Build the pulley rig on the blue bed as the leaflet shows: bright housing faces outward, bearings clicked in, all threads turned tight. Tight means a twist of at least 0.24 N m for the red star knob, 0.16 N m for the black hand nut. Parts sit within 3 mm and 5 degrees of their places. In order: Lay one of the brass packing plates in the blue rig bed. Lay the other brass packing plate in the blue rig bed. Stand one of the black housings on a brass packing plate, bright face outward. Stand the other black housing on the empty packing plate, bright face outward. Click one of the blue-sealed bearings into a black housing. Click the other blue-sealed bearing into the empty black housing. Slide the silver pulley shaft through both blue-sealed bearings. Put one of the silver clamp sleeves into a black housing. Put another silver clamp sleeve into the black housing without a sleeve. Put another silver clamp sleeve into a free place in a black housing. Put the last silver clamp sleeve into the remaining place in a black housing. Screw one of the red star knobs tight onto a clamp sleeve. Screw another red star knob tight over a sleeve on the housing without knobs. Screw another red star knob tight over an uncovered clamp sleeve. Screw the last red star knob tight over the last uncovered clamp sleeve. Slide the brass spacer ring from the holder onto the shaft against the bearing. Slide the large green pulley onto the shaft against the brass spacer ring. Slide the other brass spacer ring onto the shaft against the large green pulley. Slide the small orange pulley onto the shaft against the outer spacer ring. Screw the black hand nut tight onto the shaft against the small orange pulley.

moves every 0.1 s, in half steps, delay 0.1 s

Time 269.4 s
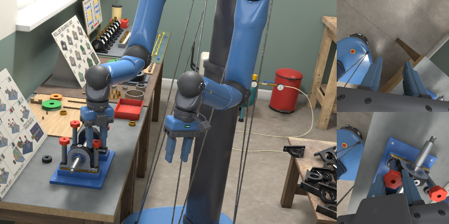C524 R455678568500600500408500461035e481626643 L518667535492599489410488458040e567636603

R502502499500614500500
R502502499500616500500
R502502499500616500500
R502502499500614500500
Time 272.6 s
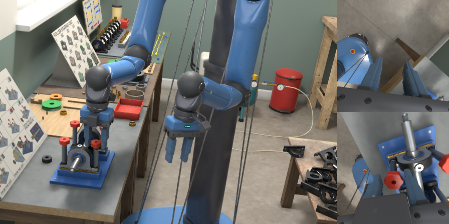C524 R455679568500600500400500510044e481626643 L518667535492599489410488458040e567636603

R500498500500386500500
R500498500500388500500
R500500500500388500500
R500500500500386500500
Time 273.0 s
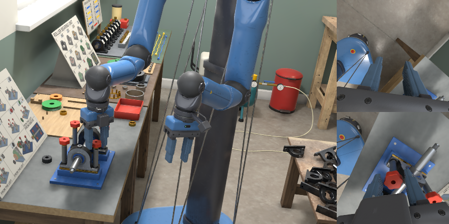C524 R455678568500600500428500430044e481626643 L518667535492599489410488458040e567636603

R500500500500386500500
R500500503500388500500
R501500502500388500500
R500498500500388500500
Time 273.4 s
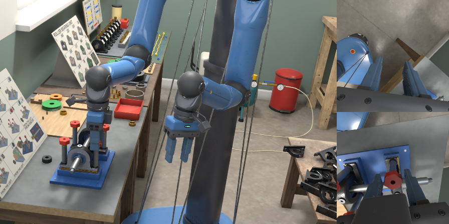C524 R455679568500600500507500400044e481626643 L518667535492599489410488458040e567636603

R500498500499386498500
R500500500499392498487
R500500500500422500500
R500500500500454500500
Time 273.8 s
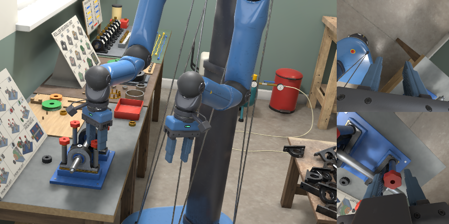C524 R455679568500600500577500436044e481626643 L518667535492599489410488458040e567636603

R500500500500480500500
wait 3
R502500499500500500495
hold
hold
R502500499500548500500
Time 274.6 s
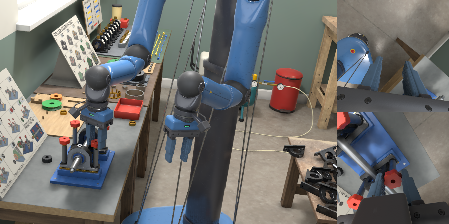C524 R455679568500600500585500448034e481626643 L518667535492599489410488458040e567636603

R502500499500596500500
R502500499500612500500
R502500499500614500500
R502500499500614500500
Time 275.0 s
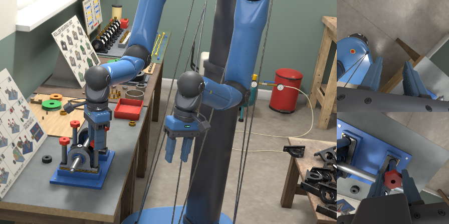C524 R455679568500600500544500410034e481626643 L518667535492599489410488458040e567636603

R502500499500616500500
R502500499500616500500
R502500499500614500500
R502500499500614500500
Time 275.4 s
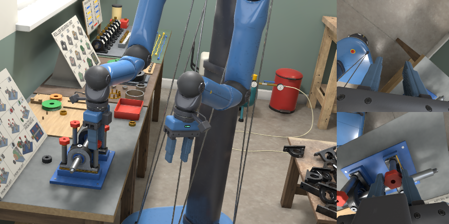C524 R455679568500600500460500408034e481626644 L518667535492599489410488458040e567636603

R502500499500616500500
R502500499502616499500
R502500499502616499500
R502500499500614500500
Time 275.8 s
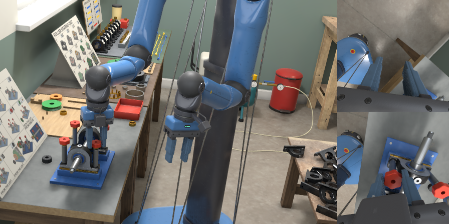C524 R455679568500600500404500471034e481626644 L518667535492599489410488458040e567636603

R502500499500614500500
R502500499500614500500
R502500499500614500500
R502500499499614498500
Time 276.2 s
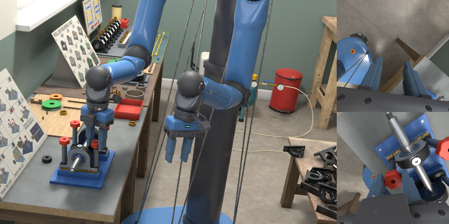C524 R455679568499600500416500555034e481626644 L518667535492599489410488458040e567636603

R502500499500614500500
R502500499500614500500
R502500499500614500500
R500500500500612500500
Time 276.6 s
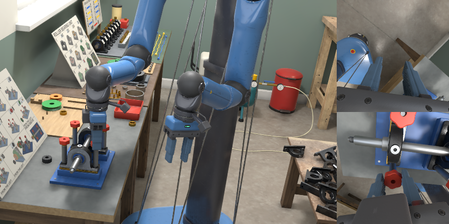C524 R455679568500600500488500599034e481626643 L518667535492599489410488458040e567636603

R500500500500614500500
R500500500500614500500
R500500500498614501500
R500500500500614500500
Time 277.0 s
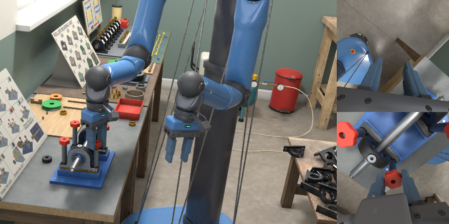C524 R455679568500600500568500573034e481626643 L518667535492599489410488458040e567636603

R502500499500608500510
R502500499500578500500
R502500499500538500500
R500500500500472500500
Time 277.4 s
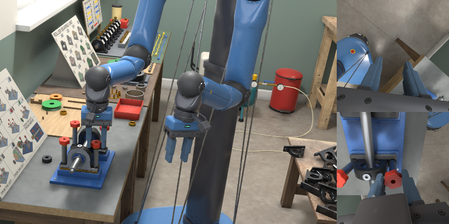C524 R455679568500600500600500507037e481626643 L518667535492599489410488458040e567636603

R500498500500414500500
R501498502500392500500
R501500502498388501500
R498500501500386500500
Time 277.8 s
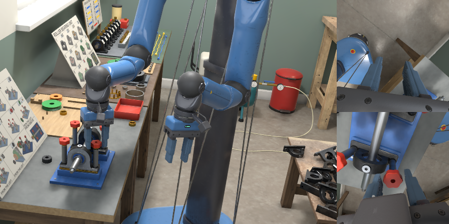C524 R455679568500600500585500552044e481626643 L518667535492599489410488458040e567636603

R500500500500386500500
R500498500500388500500
R500500500500388500500
R500500500500386500500
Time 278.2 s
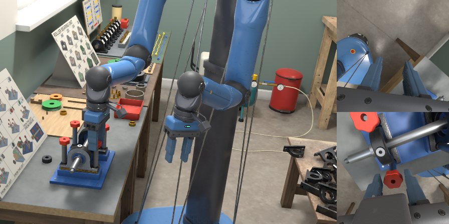C524 R455679568500600500515500599044e481626644 L518667535492599489410488458040e567636603

R500500500500386500500
R500498500500386500500
R500498500500388500500
R500500500500388500500
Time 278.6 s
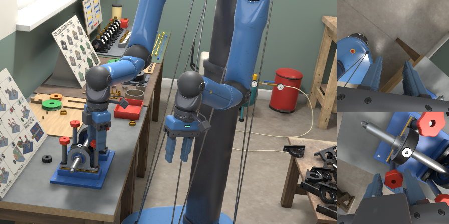C524 R455679568500600500434500575044e481626644 L518667535492599489410488458040e567636603

R500500500500386500500
R500500500500386500500
R501498502500388500500
R501498502500388500500
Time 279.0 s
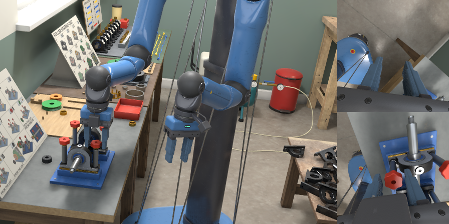C524 R455679568500600500400500498044e481626644 L518667535492599489410488458040e567636603

R500500500500386500500
R500500500500386500500
R500500500500388500500
R500500500500388500500
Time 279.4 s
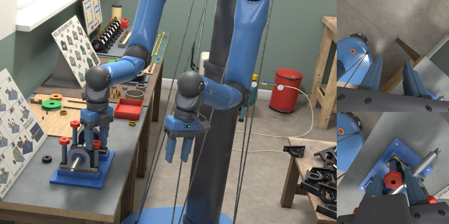C524 R455679568500600500436500423044e481626643 L518667535492599489410488458040e567636603

R500500500498386501500
R500500500498386501500
R501500502500388500500
R500498500500388500500
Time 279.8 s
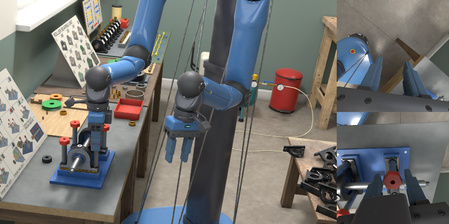C524 R455679568500600500518500402044e481626644 L518667535492599489410488458040e567636603

R500498500500392500486
R500500500500422500500
R500500500500454500500
R500500500500478500500
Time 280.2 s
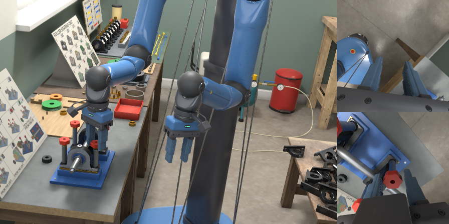C524 R455679568500600500580500440037e481626643 L518667535492599489410488458040e567636603

hold
hold
R502500499500502500495
hold
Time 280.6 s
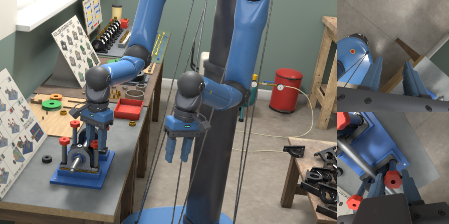C524 R455679568500600500586500448035e481626643 L518667535492599489410488458040e567636603

hold
R502500499500548500500
R502500499500596500500
R502500499500612500500
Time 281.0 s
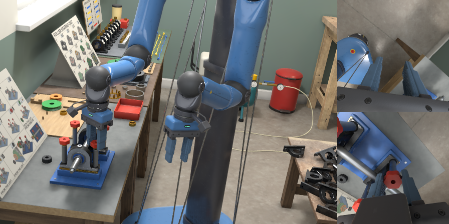C524 R455679568500600500570500428034e481626643 L518667535492599489410488458040e567636603

R502500499500614500500
R502500499500616500500
R502500499500616500500
R502500499500614500500
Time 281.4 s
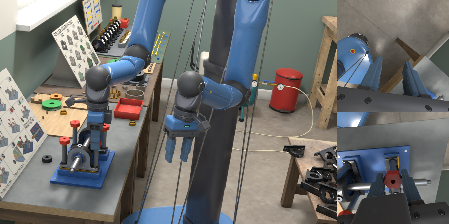C524 R455679568500600500491500400034e481626643 L518667535492599489410488458040e567636603

R502500499500614500500
R502500499500616500500
R502500499500616500500
R502500499500614500500
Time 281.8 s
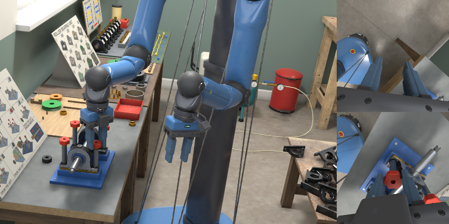C524 R455679568500600500418500442034e481626644 L518667535492599489410488458040e567636603

R502500499500614500500
R502500499500616500500
R502500499500616500500
R502500499500614500500
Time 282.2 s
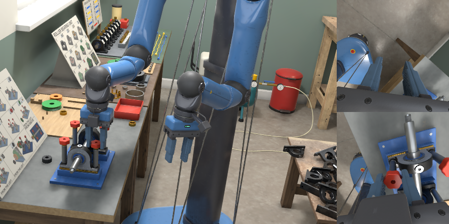C524 R455679568500600500403500525034e481626644 L518667535492599489410488458040e567636603

R502500499500614500500
R502500499500614500500
R502500499500614500500
R502500499500616500500
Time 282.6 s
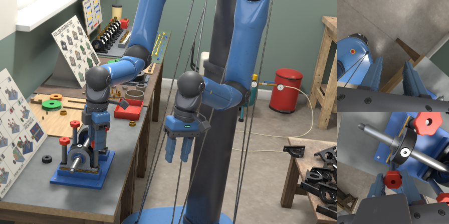C524 R455679568500600500456500590034e481626644 L518667535492599489410488458040e567636603

R502500499500616500500
R502500499500614500500
R502500499500614500500
R502500499500614500500
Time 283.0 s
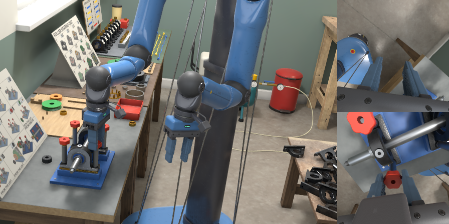C524 R455679568500600500540500592034e481626644 L518667535492599489410488458040e567636603

R502500499500614500500
R502500499500616500500
R502500499500610500510
R502500499500580500500
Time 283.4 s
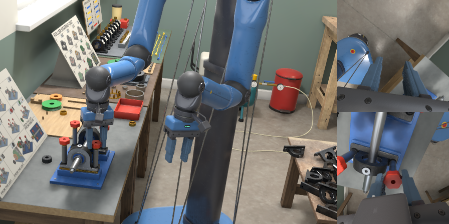C524 R455679568500600500596500529034e481626643 L518667535492599489410488458040e567636603

R502500499500538500500
R502500499500474500500
R502500499500418500500
R500498500500392500500
